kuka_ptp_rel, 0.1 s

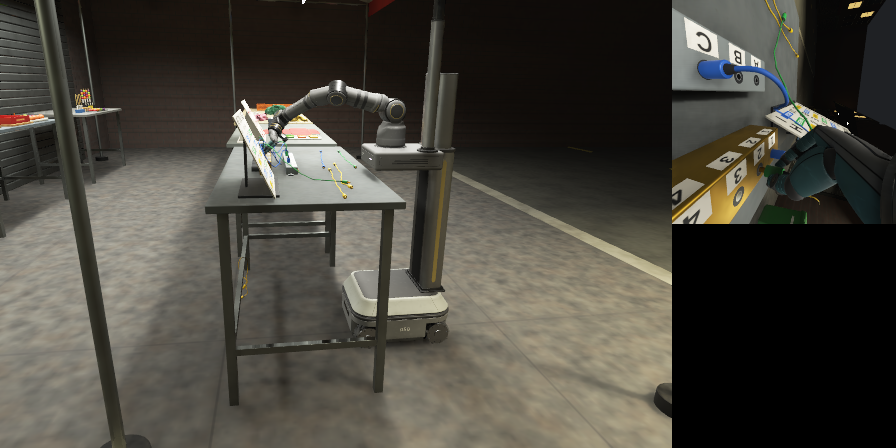R joints -6 69 -45 65 -78 -86 7, 636 -20 907, 64 21 -74, -24 97 6, 2, tips 13 29 104, 14 50 106, 6 38 53. Torso joints 576. Base. Camera 621 1943 1203, -15 -94 -31, -99 15 2

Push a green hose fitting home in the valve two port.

PTP_REL {A1 0.06, A2 0.12, A3 0.05, A4 -0.09, A5 0.03, A6 0.04, A7 -0.04}
GRIP(0.0)
SET_thumb({thumb_x 0.4, thumb_y 1.6, thumb_z -1.0})
SET_index({index_x 0.3, index_y -2.0, index_z -1.0})
